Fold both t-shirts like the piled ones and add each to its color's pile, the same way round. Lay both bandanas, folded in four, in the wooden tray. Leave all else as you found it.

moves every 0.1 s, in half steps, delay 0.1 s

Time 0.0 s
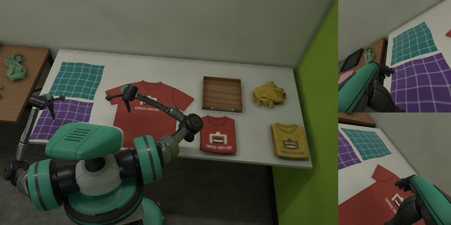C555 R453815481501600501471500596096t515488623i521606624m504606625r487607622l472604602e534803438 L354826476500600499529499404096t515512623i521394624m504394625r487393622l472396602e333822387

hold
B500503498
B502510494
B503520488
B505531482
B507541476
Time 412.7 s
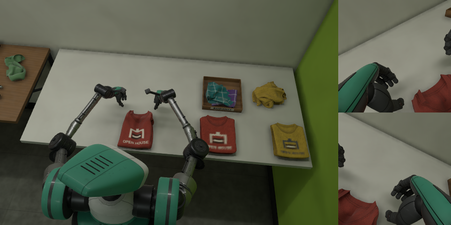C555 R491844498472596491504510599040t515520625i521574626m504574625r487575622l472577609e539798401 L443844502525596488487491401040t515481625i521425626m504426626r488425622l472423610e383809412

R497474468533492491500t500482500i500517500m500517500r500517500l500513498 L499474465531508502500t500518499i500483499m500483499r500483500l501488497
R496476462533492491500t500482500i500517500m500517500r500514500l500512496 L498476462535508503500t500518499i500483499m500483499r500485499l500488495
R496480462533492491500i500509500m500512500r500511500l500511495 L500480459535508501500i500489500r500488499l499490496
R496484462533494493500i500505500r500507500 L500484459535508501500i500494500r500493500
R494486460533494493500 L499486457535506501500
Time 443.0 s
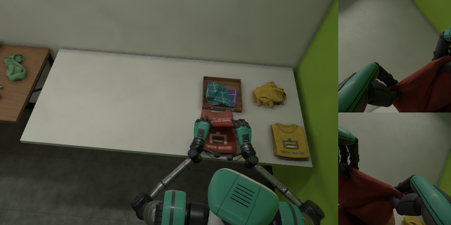C555 R593831452480555581499417556000t524556619i521581629m508560628r487572621l473574610e663830340 L560827457531555578492583445002t516463625i522446627m505446627r487453622l472451610e480843352

R500530471510500500500 L500528469510500500500
R500530471510500500500 L498530470510500500500e509518453
R498532472510500500500 L498530472510500500500
R499532476512500500500 L499532474510500498500
R501532477512502500500 L499534476510500500500
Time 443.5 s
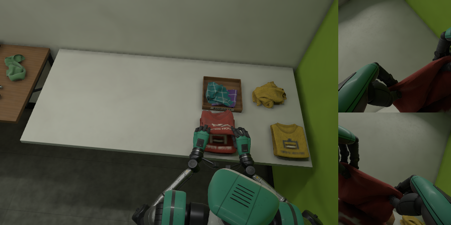C555 R592838445480548586499412548000t524556619i521581629m508560628r487572621l473574610e661836331 L560834449531547582492588452002t516463625i522446627m505446627r487453622l472451610e482848340

R501534477510502500500 L499534476510500500500
R499534478510500500500 L499534478510500500500
R500536480510500498500 L499536478510500500500
R498534480510500498500 L500536480510500500500
R498536480508500500500 L500534482510500498500
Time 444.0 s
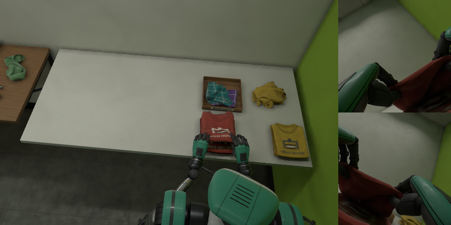C555 R592846439480539590498408540000t524556618i521581629m508560628r487572621l473574610e659839325 L560843443531540586493591460002t516462625i522446627m505446627r487453622l472451610e485851330

R499534484506500501500 L501532484508500498500
R500530488506500499500 L501528485506500499500
R500520492504500499500 L500522490504500501500
R501514494 L499514494
R501508496 L499508496502500500500
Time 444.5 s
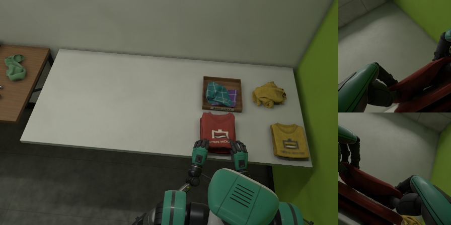C555 R592854436481534592497406534000t524556618i521581629m508560628r487572621l473574610e658840324 L560850439531534589493594466002t516462625i522446627m505446627r487453622l472451610e481849331

hold
hold
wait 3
R502498502 L502498500
hold
hold
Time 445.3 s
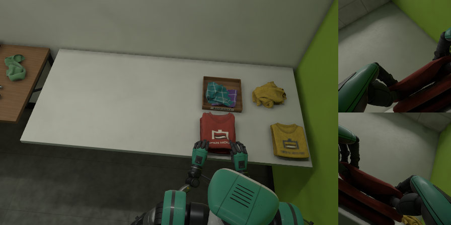C555 R592855435481534592497406534000t524556618i521581629m508560628r487572621l473574610e658840324 L560851439531534589494594467002t516462625i522446627m505446627r487453622l472451610e480849332

hold
R500498498502500500500t496516490i500496500m497484493 Lt504462480i497525489m500513493r500498500l500498500
R500496498t493497500i500495499m497493496 L498498500t501480491i499507497m499502496r499489501l498491501
R500496498t492473505i500492497m498507497 Lt499504498i499493499m499490499r500485500l499485500
R500494500t492467505i501496497m499512498 Lt499513499i499489499m499488499r500485500l500481500
R500494500t492466504i501500496m499515498 L500496498t499515500i500484499m500488499r501492499l501488499
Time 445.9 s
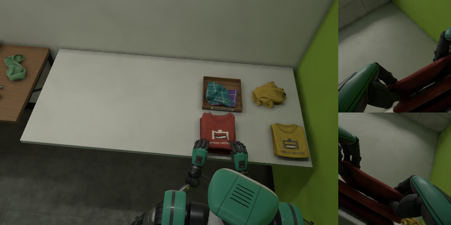C555 R592854435481533592497406533008t520545621i521574629m505562626r487572621l473574610e658840324 L559851439531533589494594467008t515463624i521441626m504439626r487441622l471439610e480849332

R500502500t494470503i500499498 Li500490498m500493499r500492500l501493499
R500506500t495472502m500503500 Lt500503500i500497499m500498500r500495500
R500508500t496472502 L500498502i500502500
R500508500t496472501
R500508498t497473501m500499500 Lt500499500m500501500
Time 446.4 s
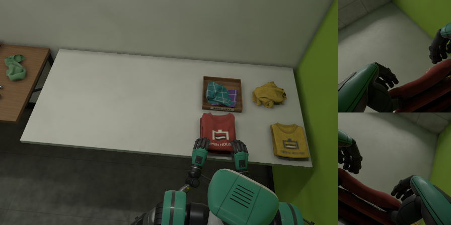C555 R592851435481533592498406533031t515527623i521572625m504573625r487572621l473574610e659839324 L559850438532533589494594467030t515476624i521431625m504431625r487431622l472429609e480849331

R500508498t497474500 L498498500
R500510498t498476500
R498510498t498477500
R498510498 L500498502
Rt499480500
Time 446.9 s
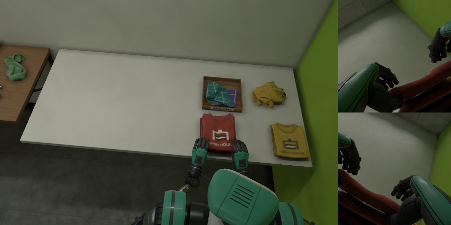C555 R592850435481533592498406533039t513519624i521572625m504573625r487572621l473574610e659839324 L559850438532533589494594467028t515475624i521432625m504432625r487431622l472429609e480849331

R500510498498500500500t500481500
Rt501482500
Rt501483500
Rt501484499
Rt501485499
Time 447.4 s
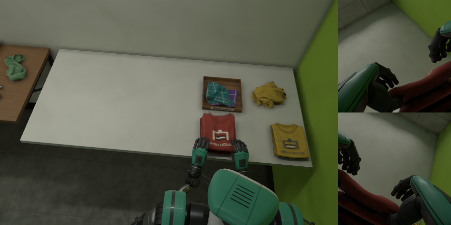C555 R592850435481533592498406533040t514518625i521572625m504573625r487572621l473574610e659839324 L559850438531533589494594467028t515475624i521432625m504432625r487431622l472429609e480849331

Rt501486500
Rt501486500
Rt501487500
Rt501488500
Rt502488501 L500500498
R498510492t502488501 L499500494
R499510486t502489501 L498500488
R497510478 L496500480
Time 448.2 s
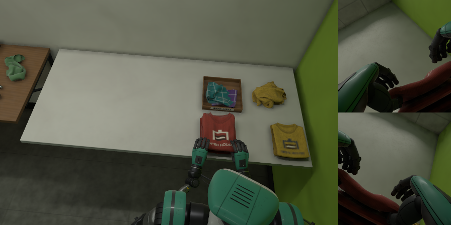C555 R592850434481533592498406533038t515520624i521572625m504573625r487572621l473574610e659839323 L559850438531533589494594467028t515475624i521432625m504432625r487431622l472429609e480849331

R498510470 L495500475
R499510467t500488501 L494500471
R502506469e516490487 L494500473
R500504471t498491501 L492500473498500500500
R501504473496500499500t498493500 L493498475496500501500
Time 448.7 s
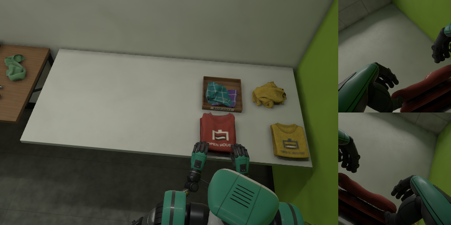C555 R592851428481533592498406534040t517517625i521572625m504573625r487572621l473574610e662838320 L558850431531533589494594467028t515475624i521432625m504432625r487431622l472429609e477848326

R503498473494500499500t499503500 L492498473494500501500
R502496471492500500500t499509499 L492496473494500501500
R504494471492500500500t500509499 L490494473492500502500
R504496473490500500500 L491494475488500502500
R505494476489500498500t500503500 L491494477488500502500
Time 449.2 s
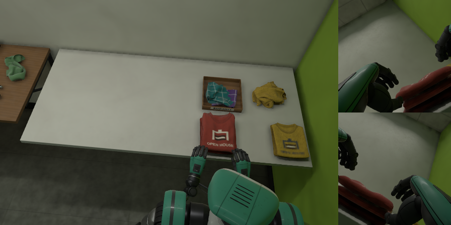C555 R593851421481539590498408539039t515518624i521572625m504573625r487572621l473574610e665835315 L556849425531538587493592462028t515475624i521432625m504432625r487431622l472429609e474846320

R502494481489500498500 L494494481490500502500
R501496485492500500500 L495496485492500502500e503498475
R500498490494500501500 L498498490494500501500e506500480
hold
hold
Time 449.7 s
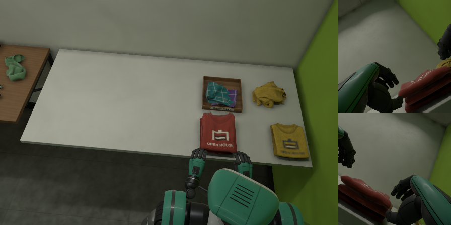C555 R594850416481546587497411546036t515521624i521572625m504573625r487572621l473574610e668832312 L554848420531546583491589454028t515475624i521432625m504432625r487431622l472429609e473845313

R500500500 L500500500
hold
R500494500498500498500t500496500i500504500m500504500r500504500l500505500 L498494500498500500500t500504500i500495500m500495500r500495500l500496500
R500482502493504497500t500490500i500509500m500509500r500510500l500510500 L495482503495496503500t500506500i500494500m500494500r500494500l500494500
R501464506489510496500t500489500i500511500m500511500r500512500l500511499 L491464506489494506500
R502446510482514493500t500492500r500508500 L488442511484490510500e510506508
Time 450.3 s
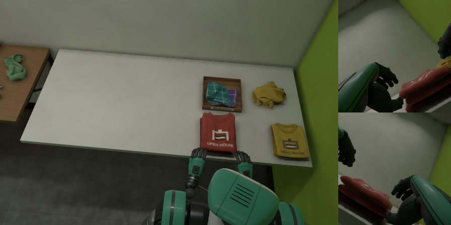C555 R594849416482548586497412548044t515517624i521577625m504577625r487577621l473580610e669832311 L554847420529548583491588453035t515478624i521428625m504428625r487427622l472426609e474846312

R505434515476516493500 L487428515480490510500e491502545
R506430517474516491500 L488428519478492513500e481498574
R506434519472514494500 L488436521474496514500e482498588
R507442523470512494500 L490442522472500512500e489494596
R512450526469510496500 L493448524471502510500e496492599
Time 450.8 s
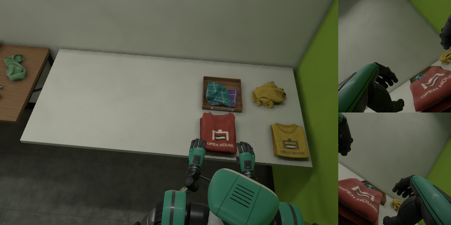C555 R596834420496564577499423564060t515510624i521584625m504584625r487585621l473586609e667833318 L550831424518564575487577438040t515481624i521426625m504426625r487425622l472423609e473846323

R514454528469510498500 L496454529471506508500
R516460529469508500500 L496460531471510508500
R519462531470508502500 L497462535471512508500
R521466534470508502500 L498466537471514508500
R522468536472508504500e481480567 L498470539473516508500
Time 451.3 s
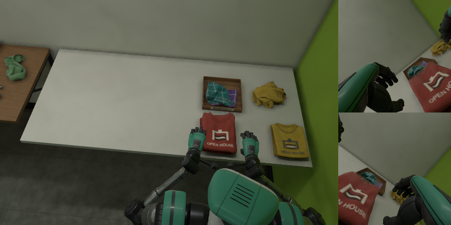C555 R600824427504582557505443582060t515510624i521584625m504584625r487585621l473586609e663833336 L548821431516582555477558422040t515481624i521426625m504426625r487425622l472423609e474842348

R524472536474508503500 L500472541475518507500
R526476537474508503500 L500478541475518509500
R526482537474508503500 L502480540477518509500
R526486535478508503500 L502486538479518508500
R522490528482506504500 L503492534483516508500
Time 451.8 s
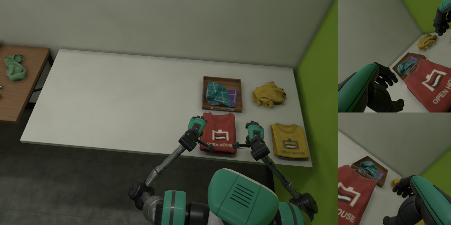C555 R607818436505593536513464592060t515510624i521584625m504584625r487585621l473586609e658828351 L548815441515593533461536416040t515481624i521426625m504426625r487425622l472423609e477833367

R517494521486506503500 L501496524489512506500
R511498514492504502500 L503496516493508504500
R506498507
R502498502500500500500 L500498502
hold
